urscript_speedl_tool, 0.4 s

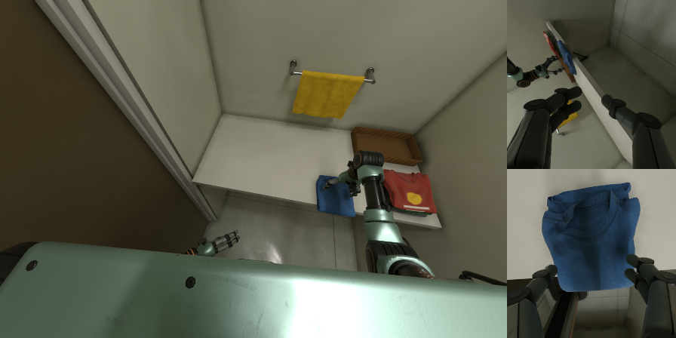R 397 712 344, 0 100 0, 98 0 -22, 100, tips 0 -59 146, 12 58 147, -12 57 147. L -85 720 145, 78 36 51, -52 83 21, 28, tips 0 23 145, 12 -22 146, -12 -22 147. Base. Head 5 57. Camera 790, 0 84 54, 100 0 0

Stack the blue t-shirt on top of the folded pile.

speedl(in_tool([0.001, -0.003, 0.000, 0.00, 0.00, 0.00]), a=5) # right
rq_move(52) # right
set_thumb([0.000, 0.000, 0.000]) # right
set_index([0.000, 0.000, 0.000]) # right
set_middle([0.000, 0.000, 0.000]) # right
speedl(in_tool([-0.002, 0.002, -0.001, 0.00, 0.00, 0.00]), a=5) # left
rq_move(198) # left
set_thumb([0.000, 0.000, 0.000]) # left
set_index([0.000, 0.000, 0.000]) # left
set_middle([0.000, 0.000, 0.000]) # left
set_base([-0.022, -0.032, -0.156])
set_head([0.00, 0.00])
